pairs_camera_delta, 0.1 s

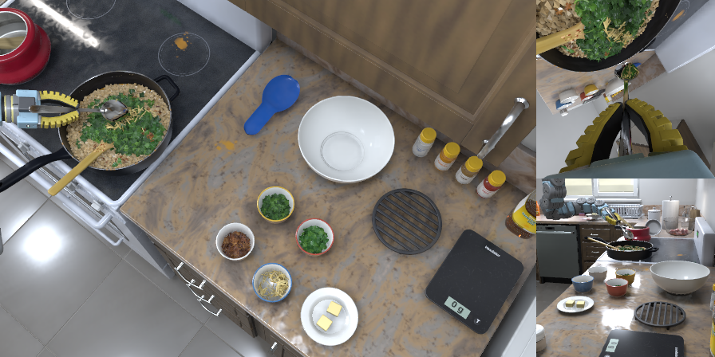R -462 -166 1331, 92 -3 40, -10 -98 16, 2. Base. Camera 1375, -1 -38 -92

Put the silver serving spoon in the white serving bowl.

position x=+0 y=-11 z=-1 rotation rx=-11.5 ry=+1.5 rz=-5.9 grip=-2 | base forward=+0 left=+0 turn_left=+0.0
